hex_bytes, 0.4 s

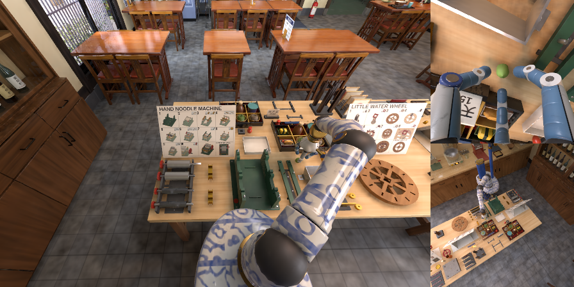R 482 772 539, 1 100 -1, -99 1 10, 41, tips 0 -29 147, 25 14 146, -25 14 146. Base. Camera 825, 0 77 63, 100 0 0

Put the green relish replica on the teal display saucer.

7EF807822800800800B57800800800800800800800800800800800800
